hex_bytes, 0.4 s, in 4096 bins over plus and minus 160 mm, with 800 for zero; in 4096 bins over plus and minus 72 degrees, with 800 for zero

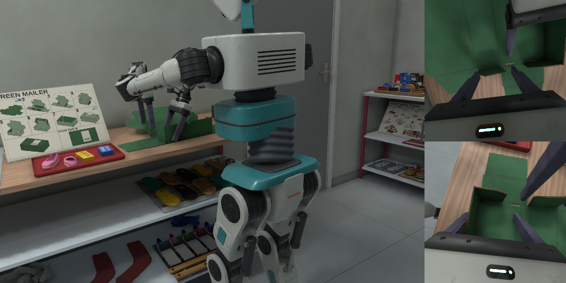R -220 385 1456, -40 88 -27, -56 0 83, 106. L -325 334 1518, 3 99 11, 55 8 -83, 92. Base. Camera 1253, -2 28 96, 100 6 0

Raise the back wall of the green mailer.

8008008008008008003028149B06B67568407E95AE800800800
